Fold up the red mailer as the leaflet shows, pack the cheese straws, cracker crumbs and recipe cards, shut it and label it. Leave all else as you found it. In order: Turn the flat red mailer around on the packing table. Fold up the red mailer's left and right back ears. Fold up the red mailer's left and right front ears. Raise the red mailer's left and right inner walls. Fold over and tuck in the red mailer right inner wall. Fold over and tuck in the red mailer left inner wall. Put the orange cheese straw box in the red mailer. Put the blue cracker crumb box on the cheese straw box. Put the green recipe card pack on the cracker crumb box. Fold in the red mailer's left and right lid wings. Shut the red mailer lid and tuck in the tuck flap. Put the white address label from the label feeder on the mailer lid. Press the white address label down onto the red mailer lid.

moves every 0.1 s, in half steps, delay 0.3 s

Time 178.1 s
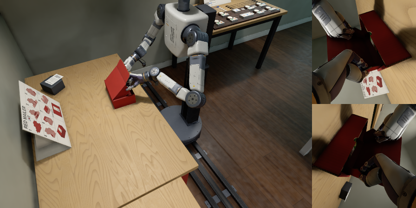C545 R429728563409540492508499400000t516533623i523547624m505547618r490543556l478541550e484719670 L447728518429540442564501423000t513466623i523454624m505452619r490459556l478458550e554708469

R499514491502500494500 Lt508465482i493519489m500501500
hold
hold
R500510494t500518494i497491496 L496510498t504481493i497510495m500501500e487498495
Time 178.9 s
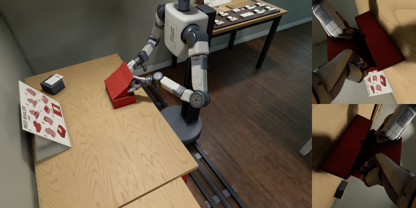C545 R430732563405531490509496401000t516533624i523547624m505547618r490543556l478541550e492721671 L449732519425531441563505423000t513466623i524454624m505453619r490457556l478458550e559711472

R505498513t501490500i500517501m501516505r500498505l501499503 L512496496t504511500i500479501m500484504r500504504l501503503
R522496515t500491500i501517501m501515505r500499504l501498507 L524494504i501485500m501485504r500501505l500501504
R534494516t500499501i500510501m501510504r500498506l501499505 L535494510t502501500i500489500m501490503r500501503l501502504
R541490521m500506502 L547490513m501495502r499499505l500501505
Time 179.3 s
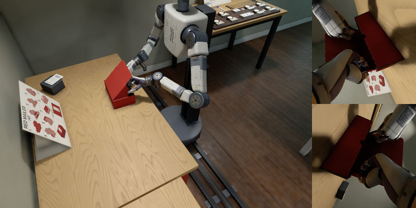C545 R430732563406533490510497401010t515527623i524553624m505552619r489543556l478541550e491721672 L449732518426533441563504423008t512472624i524449625m505447620r490457556l478458550e559710470

R537486530499500497500r500499504l500500502 L548486504503500499500t500497501
R511490541492500488500t500502500m500502501l500500502 L539490479515500495500m500499501l500499503
R483496552486498475500r500500502 L524496452529502492500r500500502l501500502
R465500555481498468500l500500502 L513500436536502491500m500499500
